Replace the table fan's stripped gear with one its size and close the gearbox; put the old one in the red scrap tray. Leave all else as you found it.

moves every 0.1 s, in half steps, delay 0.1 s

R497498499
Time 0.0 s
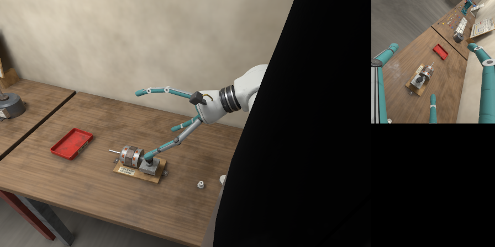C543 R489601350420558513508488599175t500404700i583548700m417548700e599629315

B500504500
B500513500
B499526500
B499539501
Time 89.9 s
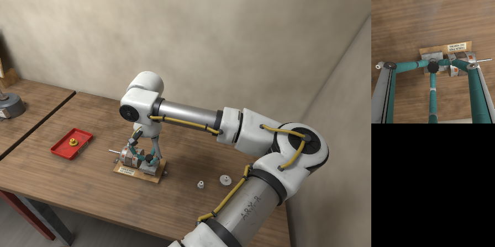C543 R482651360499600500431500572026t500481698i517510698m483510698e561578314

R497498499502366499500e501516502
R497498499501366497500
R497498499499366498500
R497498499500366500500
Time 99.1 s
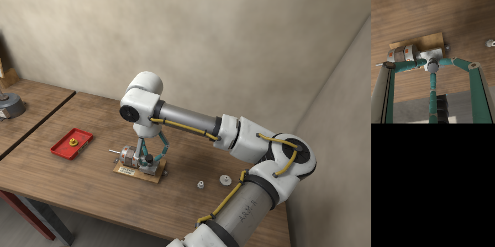C543 R482651360500600500564500423035t500476699i521512699m480512700e561588315

R497498499500454500500
R497498499
hold
hold
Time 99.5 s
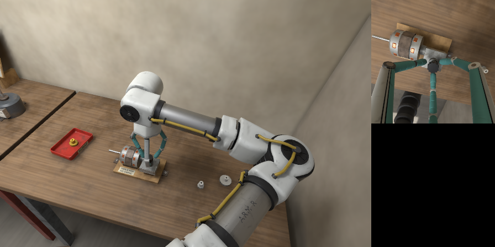C543 R482651360500600500589500454035t500476699i521512699m480512700e561589316

Rt500502500i498499500m502498500
Rt500504500i497498500m504497500
R499498498502502499500t500504500i497498500m504497500
R499498498502504499500t500504500i497498500m505498500
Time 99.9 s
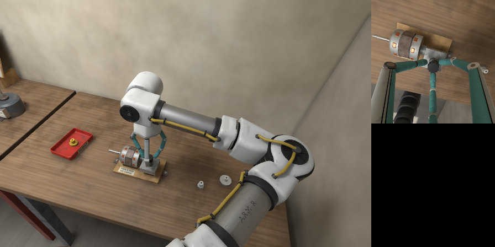C543 R482651360500600500589500454029t500479699i519511699m482510700e561589316

R497498499500512500500t500504500i497498500m505498500
R497498499500526500500t500500501i497498500m501500500
R497498499500562500500t500499500i497498500e501492497
R497498499500598500500t500505499i495497499m507495498
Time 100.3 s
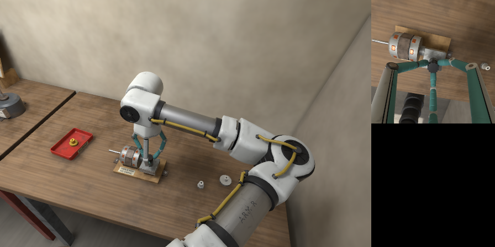C543 R482651360500600500584500445025t500481700i517509699m484510700e561589315

R497498499500622500500t500513496i486493495m516490494
R497498499500630500500t500516495i482491493m520487492e503488495
R497498499500634500500t500514495
R497498499500634500500
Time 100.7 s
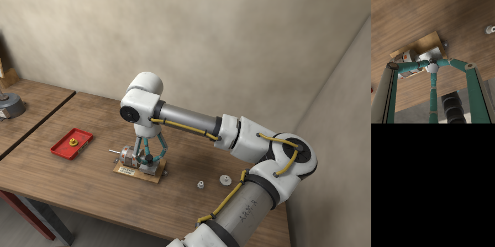C543 R482652360500600500527500404021t500483699i515507699m486510700e562587315

R497498499500634500500i482492493e503488495
R497498499500634500500
R497496499500634500500
R497498499500634500500e503486495
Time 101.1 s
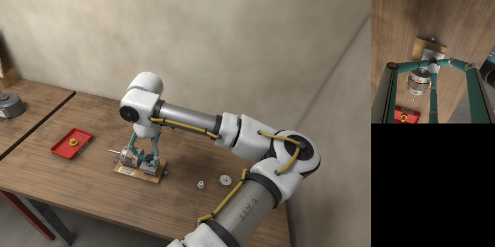C543 R482652360500600500448500415021t500483699i515507699m486510700e562584315

R497498499500634500500
R497498497500634500500
R497498499500634500500
R499498498500634500500e499484496
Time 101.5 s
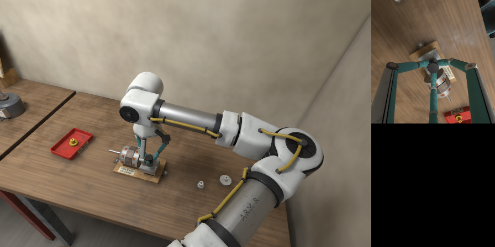C543 R482652360500600500402500480021t500483699i515508699m486510700e562582314

R497498499499634498500
R497498497500634500500
R497498499500634500500
R499498498500634500500e504484492
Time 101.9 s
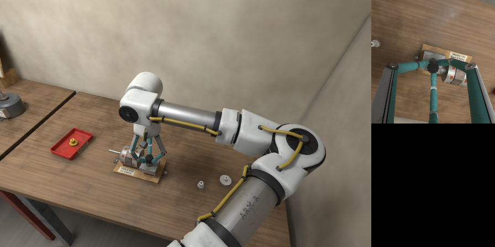C543 R482652360500600500418500558021t500483699i515508699m486510700e561579314

R497498499500634500500
R497498499500634500500
R497498497500634500500
R497498499500634500500i481493493m518486492e502482493
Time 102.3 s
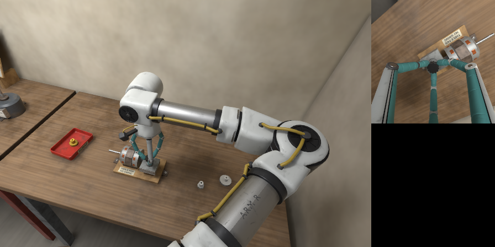C543 R482652360500600500486500599021t500483699i515508699m486510700e561576314

R497498499500634500500
R497498499502634499500
R499498498500634500500
R497498499500634500500e502484493
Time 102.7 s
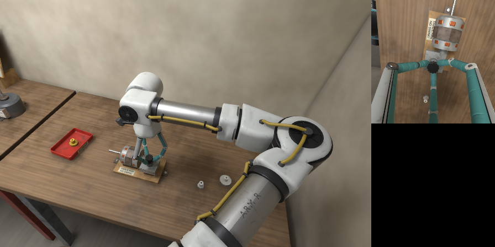C543 R482652360500600500563500578021t500483699i515508699m486509700e560573313

R497498499500634500500
R497498497502628499500
R497498497502590499500
R499498498500546500500t500512496m519487492
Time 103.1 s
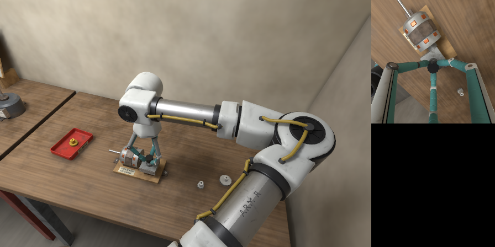C543 R482652360500600500600500510021t500483699i515508699m486509700e560570313

hold
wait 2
Rt500506498i491496497m510494496
R497496497500498500500t500501500i500500501m500500501
R497496497500494500500t500499500i501501500m499501500
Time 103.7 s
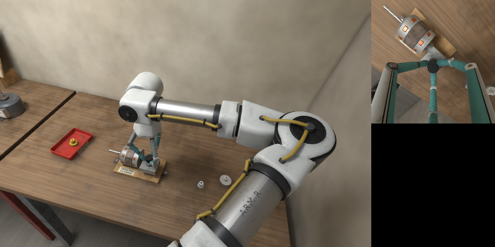C543 R482652360500600500600500498022t500482699i515508699m486509700e560570312

R497496499500482500500t500499500i501501500m498501500
R497498499500444500500t500498499i501501499e504506499
R497498499500404500500t500497500i502501500m498501500
R497498499500378500500t500497500i502501500m497502500
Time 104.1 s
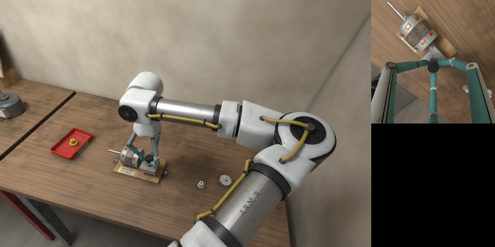C543 R482652360500600500599500511026t500480699i517509699m484511700e560570312

R497498499500368500500t500499500i502501500m498501500e508520500
R497498499500366500500t500499500m497501500
R497498499500366500500i501501500
R497498499500366500500t500498501e506520500
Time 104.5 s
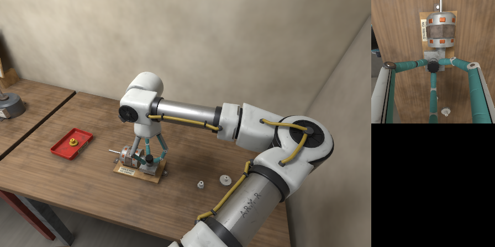C543 R482652360500600500564500577031t500478699i520510699m481512700e560573313

R497498499500366500500
R497498499500364500500i501501500
R497498497500364500500e504518501
R497498499500366500500
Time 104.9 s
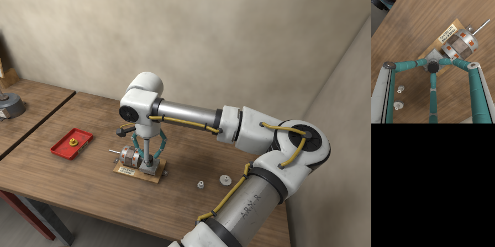C543 R482652360500600500487500599034t500476700i520511699m480512700e561576313

R497498499500366500500
R497498499500366500500e503518501
R497498499499364498500
R497496499501364497500
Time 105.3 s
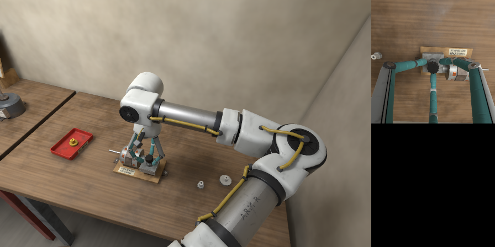C543 R482652360500600500419500558035t500476700i521512699m480512700e561579314

R497498499500366500500e501518502
R497498499500366500500
R497498499500366500500
R497498497500364500500e504514499
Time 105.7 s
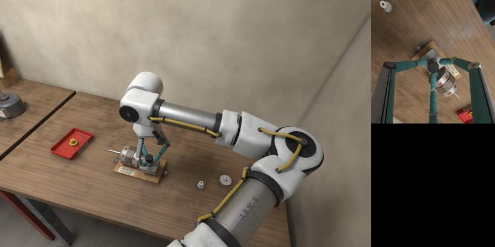C543 R482652360500600500402500480035t500476700i521512699m480512700e561582314

R497498499500366500500
R497498499500366500500
R497498499500366500500e504514499
R497498499500364500500
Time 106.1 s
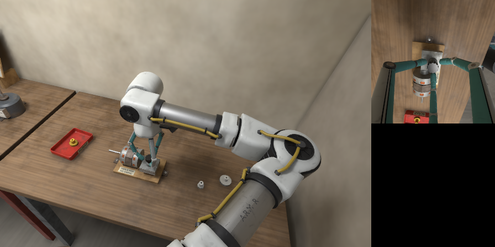C543 R482652360500600500448500414035t500476700i521512699m480512700e562584315

R497496499502364499500
R497498499502366499500
R497500499500366500500e502514499
R497498499499366498500
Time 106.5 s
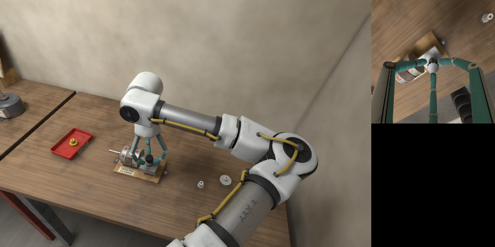C543 R482652360500600500528500404035t500476700i521512699m480512700e562587315

R497496499500372500500
R497498499500410500500
R499500498500454500500
hold
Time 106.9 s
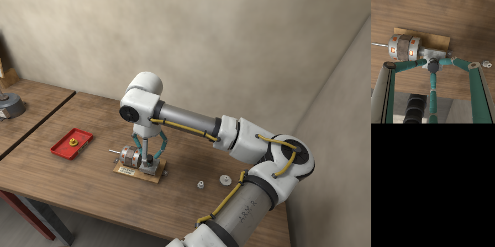C543 R482652360500600500586500449035t500476700i521512699m480512700e561589315

hold
hold
R497496499t500503500i498499501m503497500
Rt500505500i496498501m505496500
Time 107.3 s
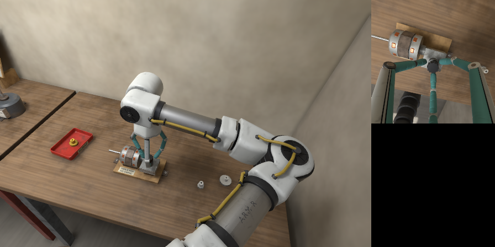C543 R482652360500600500589500454035t500476700i521512699m480512700e561589315

R496496499500502500500t500505500i496498500
R497498499500504500500t500505500i495497500m505497500
R497498499500512500500t500505500i495497500m506497500
R497498499500526500500t500501500i495497500m501499499
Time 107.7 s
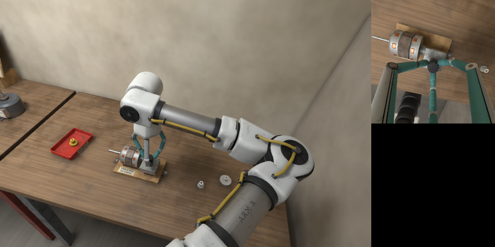C543 R482652360500600500588500452024t500481700i517509700m484509700e561589316

R497498499500562500500t500508497i491495496m510494495e505488494
R497498499500598500500t500515494i481490492m519488491
R497498499502622499500t500516495i481490492m520487492
R497498499502630499500
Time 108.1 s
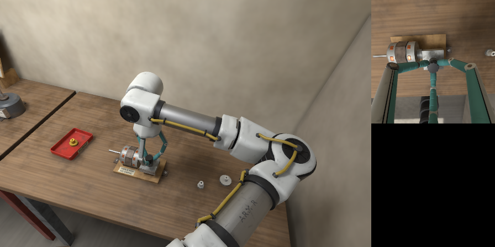C543 R482652360500600500562500421021t500483699i516508700m486509699e561587315

R497498499500634500500t500514495e505488494
R499498498500634500500
R499498498500634500500i481491492m518487492
R497496499500634500500
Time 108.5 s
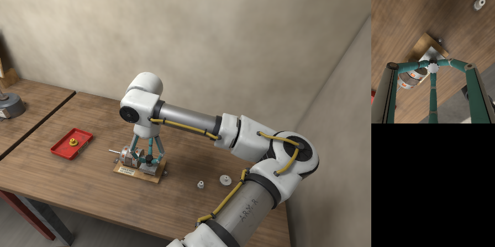C543 R482652360500600500485500401021t500483699i515508699m486509699e562585315

R497496499500634500500e503488495
R497496499500634500500
R497498499500634500500
R497498499500634500500e503486495
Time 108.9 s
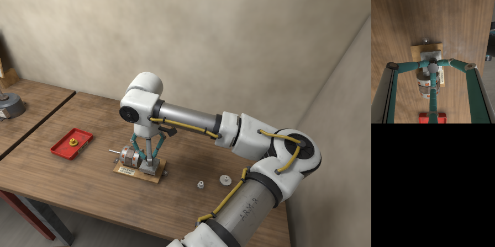C543 R482652360500600500418500443021t500483699i515508699m485508699e561583315

R497496499500634500500
R497496499500634500500
R497498497500634500500e501486496
R497498497500634500500
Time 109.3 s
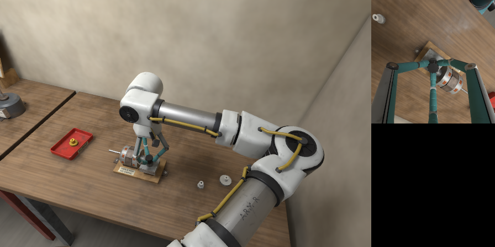C543 R482652360500600500402500521021t500483699i515508699m486508699e561581314

R497496497500634500500
R497498499500634500500e501486496
R497498499500634500500
R497496499500634500500
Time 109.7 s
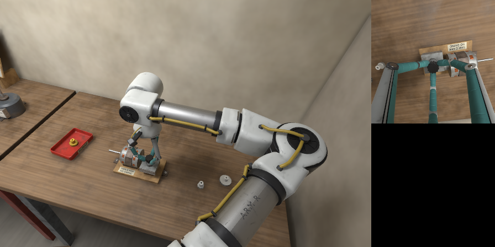C543 R482652360500600500448500586021t500483699i515509699m485508699e561578314

R497496499500634500500e499486496
R497498499500634500500
R497498499502634499500
R497498499502634499500e502484493
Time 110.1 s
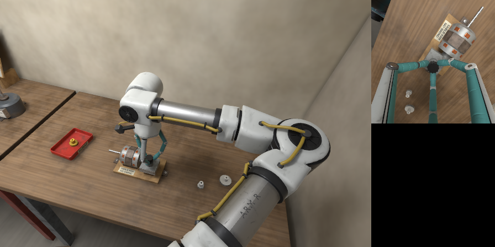C543 R482652360500600500527500596021t500483699i515509699m485508699e561575313

R497498499500634500500
R497496499500634500500
R497498499500634500500e500482494
R497498499502626499500
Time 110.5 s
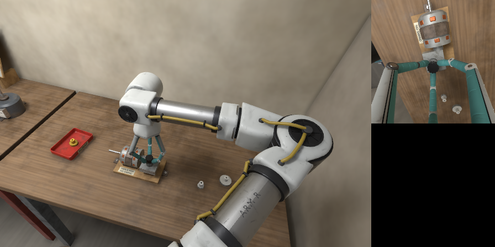C543 R482652360500600500589500546021t500483699i515509699m485508699e560572313

R497496499502588499500
R497498499500546500500
hold
hold
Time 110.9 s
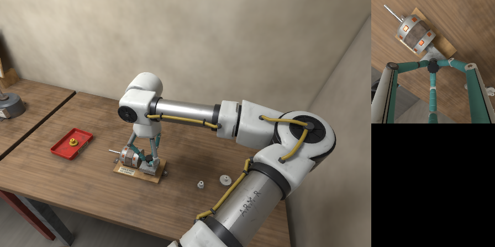C543 R482652360500600500600500499021t500483699i515509699m485508699e559569313

hold
R497496499502498499500t500510497i486493495m514490495
Rt500504499i495498498m505497498
R497496499502494499500t500499500i501500500m499500500
R497496499500482500500t500499500i501501500m499501500
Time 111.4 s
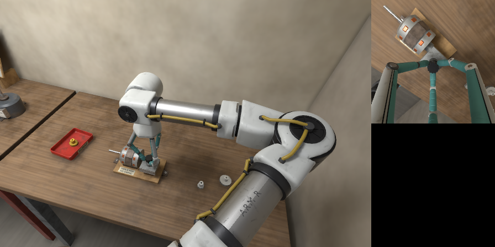C543 R482652360500600500600500499022t500483699i515509699m485508700e560569312

R497498499500446500500t500498500i502501500m499501500
R497498499500408500500t500498500i502501500m499501500e508512498
R497498499500382500500t500496500i503501500m497502500
R497496499500372500500t500498500
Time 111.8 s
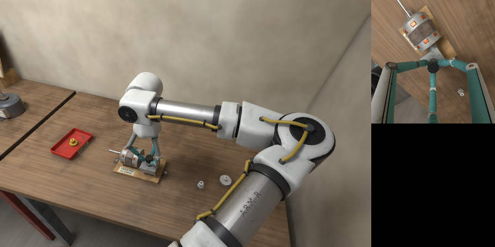C543 R482652360500600500596500526027t500480699i517510699m483510700e560571313

R497498497500370500500t500499500i502501500m497502500
R499498496499370498500t500499500e506518500
R497498499499370498500
R497498499499370498500
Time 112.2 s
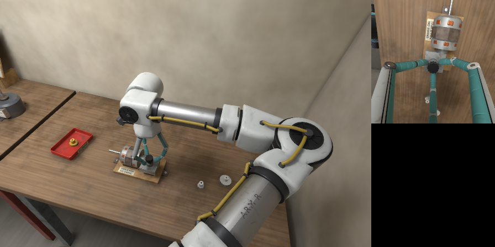C543 R482652360500600500550500587033t500478699i520511699m479512700e561574313

R497498499500370500500t500499500i501500500
R497498499500370500500e508518498
R499498498500370500500
R497498499499370498500
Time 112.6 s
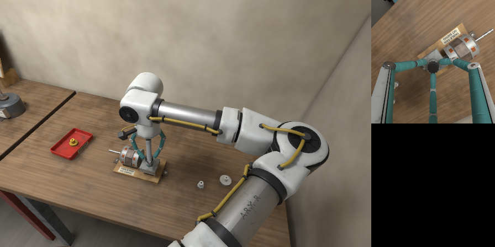C543 R482652360500600500473500596035t500476699i521512700m479512700e561577313

R497500499499370498500e503514501
R497498499499370498500
R497498499500370500500
R497498497500370500500
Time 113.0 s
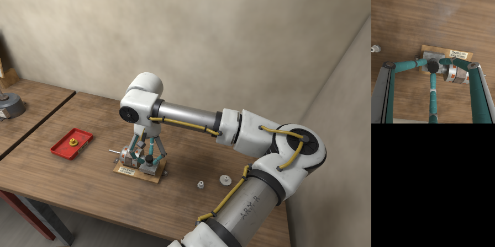C543 R482652360500600500412500548035t500476699i521512700m479512700e561579314

R497498499500370500500e504514499
R497496499500370500500
R497496499499370498500
R497498499499372498500
